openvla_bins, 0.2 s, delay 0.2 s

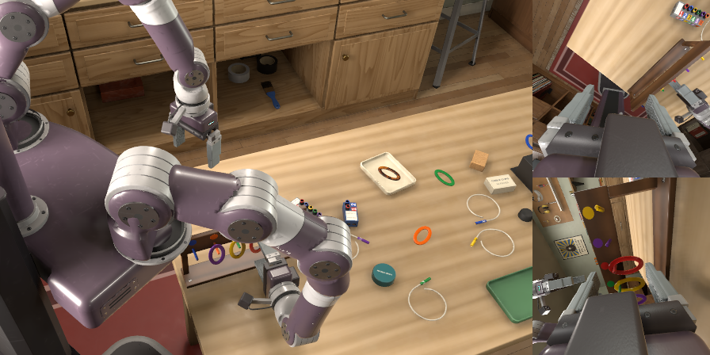R -11 168 1324, -36 -62 70, -1 75 66, 83. L -156 -61 1287, -4 69 73, 78 47 -40, 94. Base. Camera 1173, 4 -69 -72

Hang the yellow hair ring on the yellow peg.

113 127 135 129 128 127 226 128 128 128 128 128 128 255 128 128 128
